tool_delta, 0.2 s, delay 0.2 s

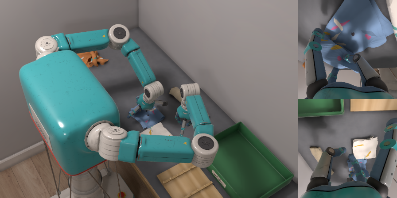R 186 1339 1009, -1 100 1, -96 -1 27, 12, tips 0 -13 123, 96 0 108, 0 13 123, -95 0 109. L -7 1430 1168, -25 93 27, 61 37 -70, 0, tips 0 -6 119, 76 0 122, 0 -19 121, -84 0 118. Base. Camera 1484, 1 76 65, 100 -2 0

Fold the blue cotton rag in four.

R500500500500500500501t500500500i499500501m500499499r499500499 L501527506519501500500t500490493i500500500m500519490r499500499 B500500500
